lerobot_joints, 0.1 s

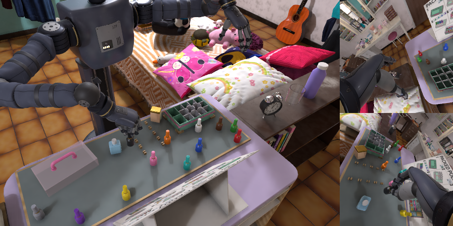R joints 80 60 -75 102 98 -62 -18, 537 -213 163, 0 0 -100, 53 85 0, 7, tips 16 36 125, 23 57 125, 6 59 126, -10 41 58, -22 40 53. L joints 90 57 -55 102 72 -97 38, 553 301 339, 0 0 -100, -100 0 0, 96, tips 15 12 123, 21 -106 124, 4 -106 125, -13 -107 122, -28 -104 102. Torso joints 682. Base. Camera 1075 -532 831, -53 51 -68, 67 74 3
{"right_j1.pos": 80.4, "right_j2.pos": 59.8, "right_j3.pos": -75.0, "right_j4.pos": 102.5, "right_j5.pos": 97.8, "right_j6.pos": -61.9, "right_j7.pos": -18.2, "right_grip.pos": 7, "right_thumb_x.pos": 15.5, "right_thumb_y.pos": 36.0, "right_thumb_z.pos": 124.6, "right_index_x.pos": 23.5, "right_index_y.pos": 57.0, "right_index_z.pos": 125.3, "right_middle_x.pos": 6.4, "right_middle_y.pos": 58.6, "right_middle_z.pos": 125.6, "right_ring_x.pos": -10.0, "right_ring_y.pos": 41.4, "right_ring_z.pos": 58.5, "right_little_x.pos": -21.6, "right_little_y.pos": 40.4, "right_little_z.pos": 53.2, "left_j1.pos": 90.3, "left_j2.pos": 56.8, "left_j3.pos": -54.7, "left_j4.pos": 102.2, "left_j5.pos": 71.9, "left_j6.pos": -97.1, "left_j7.pos": 38.1, "left_grip.pos": 100, "left_thumb_x.pos": 15.1, "left_thumb_y.pos": 12.0, "left_thumb_z.pos": 123.1, "left_index_x.pos": 21.1, "left_index_y.pos": -105.7, "left_index_z.pos": 124.2, "left_middle_x.pos": 4.0, "left_middle_y.pos": -106.2, "left_middle_z.pos": 125.3, "left_ring_x.pos": -12.5, "left_ring_y.pos": -106.9, "left_ring_z.pos": 121.5, "left_little_x.pos": -28.1, "left_little_y.pos": -104.4, "left_little_z.pos": 102.2, "t1.pos": 682.2, "forward.pos": 0.0, "left.pos": 0.0, "turn_left.pos": 0.0}

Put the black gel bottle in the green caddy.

{"right_j1.pos": 81.0, "right_j2.pos": 53.3, "right_j3.pos": -75.7, "right_j4.pos": 103.3, "right_j5.pos": 92.5, "right_j6.pos": -61.1, "right_j7.pos": -10.1, "right_grip.pos": 0, "right_thumb_x.pos": 15.4, "right_thumb_y.pos": 42.7, "right_thumb_z.pos": 122.4, "right_index_x.pos": 22.7, "right_index_y.pos": 53.4, "right_index_z.pos": 124.1, "right_middle_x.pos": 6.3, "right_middle_y.pos": 54.6, "right_middle_z.pos": 124.0, "right_ring_x.pos": -10.3, "right_ring_y.pos": 41.3, "right_ring_z.pos": 58.6, "right_little_x.pos": -21.3, "right_little_y.pos": 40.4, "right_little_z.pos": 53.2, "left_j1.pos": 90.3, "left_j2.pos": 56.8, "left_j3.pos": -54.7, "left_j4.pos": 102.2, "left_j5.pos": 71.9, "left_j6.pos": -97.1, "left_j7.pos": 38.1, "left_grip.pos": 100, "left_thumb_x.pos": 15.1, "left_thumb_y.pos": 12.0, "left_thumb_z.pos": 123.1, "left_index_x.pos": 21.1, "left_index_y.pos": -105.7, "left_index_z.pos": 124.2, "left_middle_x.pos": 4.0, "left_middle_y.pos": -106.2, "left_middle_z.pos": 125.3, "left_ring_x.pos": -12.5, "left_ring_y.pos": -106.9, "left_ring_z.pos": 121.5, "left_little_x.pos": -28.1, "left_little_y.pos": -104.4, "left_little_z.pos": 102.2, "t1.pos": 682.2, "forward.pos": 0.2, "left.pos": 0.0, "turn_left.pos": 0.0}
